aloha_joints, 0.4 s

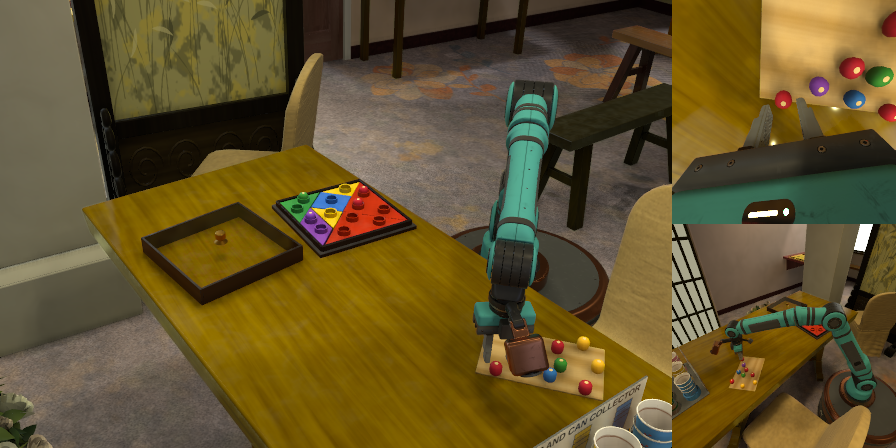R joints -37 27 78 0 74 -17, 747 514 54, 0 0 -100, -81 59 0, 35. Base. Camera 1700 1205 1041, -53 -68 -51, -79 61 0
[-0.643, 0.476, 1.370, -0.004, 1.287, -0.300, 0.32, 0.000, 0.000, 0.000]

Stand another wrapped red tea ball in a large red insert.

[-0.641, 0.478, 1.378, 0.000, 1.283, -0.304, 0.32, 0.000, 0.000, 0.000]
